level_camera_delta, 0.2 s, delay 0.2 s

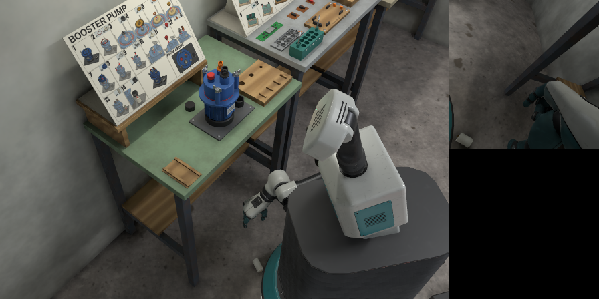R 113 1520 873, 1 100 1, -91 1 -42, 40, tips 15 9 124, 15 85 125, 7 44 74, -10 40 66, -21 39 60. Base. Camera 1898, 0 77 63, 100 0 0

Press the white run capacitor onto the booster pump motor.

R499541500500500500499t500500501i500500500m500500500r500500500l500500500 B500500500
